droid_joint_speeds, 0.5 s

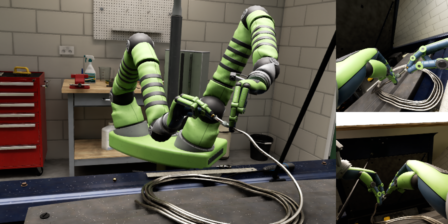R joints -58 62 -14 94 -3 -83 35, 536 416 180, 30 96 0, 45 -14 88, 0, tips 16 37 146, 15 50 143, 7 34 70. L joints 15 -11 -16 124 -86 -22 59, 545 482 166, 54 -8 -84, -84 -9 -54, 0, tips 14 -33 146, 14 -50 144, 7 -36 66. Torso joints 439. Camera 1301 707 368, -86 -47 -22, -49 87 5

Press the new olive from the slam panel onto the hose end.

[0.00, 0.01, 0.00, -0.02, 0.00, 0.01, 0.00, 1.00, 0.000, 0.000, 0.000, 0.000, 0.000, 0.000, 0.000, 0.000, 0.000, 0.00, 0.00, 0.00, 0.00, 0.00, 0.00, 0.00, 1.00, 0.000, 0.000, 0.000, 0.000, 0.000, 0.000, 0.000, 0.000, 0.000, 0.000]
